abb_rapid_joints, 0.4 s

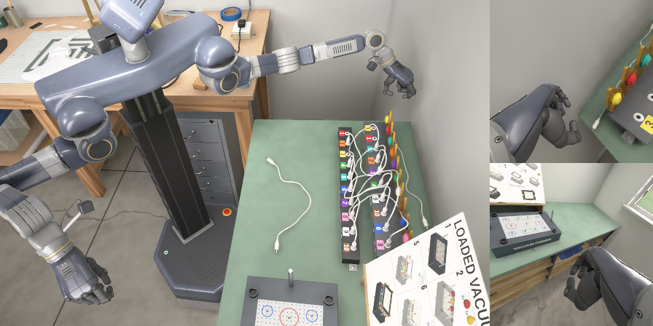R joints 91 87 -69 109 88 -72 34, 442 -350 259, 5 26 -97, 98 -17 0, 0, tips 18 36 106, 18 57 108, 6 44 75, -10 40 66, -22 39 60. L joints 91 74 -57 44 76 -65 -33, 360 764 136, 4 1 -100, -91 -42 -4, 16, tips 17 -25 106, 17 -69 108, 6 -43 74, -10 -40 67, -22 -39 60. Torso joints 552. Base. Camera 947 -233 1032, -58 32 -74, 59 80 -11
T_ROB_R: MoveAbsJ [90.7,86.9,-69.0,109.4,87.6,-71.7,33.9], vmax, fine, tool0;
T_ROB_R: g_MoveTo 0.0;
T_ROB_R: Set_thumb [17.8,36.3,106.0];
T_ROB_R: Set_index [18.4,57.1,107.9];
T_ROB_R: Set_middle [6.4,43.6,74.5];
T_ROB_R: Set_ring [-9.9,40.0,65.7];
T_ROB_R: Set_little [-21.5,39.2,59.9];
T_ROB_L: MoveAbsJ [90.9,74.0,-57.2,43.6,75.8,-65.4,-32.8], vmax, fine, tool0;
T_ROB_L: g_MoveTo 16.4;
T_ROB_L: Set_thumb [16.8,-25.0,106.3];
T_ROB_L: Set_index [17.1,-69.3,107.8];
T_ROB_L: Set_middle [5.7,-43.4,74.2];
T_ROB_L: Set_ring [-9.8,-40.0,66.6];
T_ROB_L: Set_little [-21.6,-38.9,60.0];
Set_torso [552.5];
Set_base [0.0,0.0,0.0];

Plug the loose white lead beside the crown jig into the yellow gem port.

T_ROB_R: Set_index [17.9,57.0,107.9];
T_ROB_R: Set_middle [6.8,43.2,74.1];
T_ROB_R: Set_ring [-10.0,40.0,65.1];
T_ROB_R: Set_little [-21.3,39.2,60.1];
T_ROB_L: MoveAbsJ [92.0,67.8,-53.4,42.6,74.7,-61.6,-9.9], vmax, fine, tool0;
T_ROB_L: g_MoveTo 16.8;
T_ROB_L: Set_thumb [16.9,-24.7,106.8];
T_ROB_L: Set_index [17.1,-69.4,107.8];
T_ROB_L: Set_middle [5.7,-43.4,74.1];
T_ROB_L: Set_ring [-9.8,-40.0,66.9];
T_ROB_L: Set_little [-21.4,-38.9,60.1];
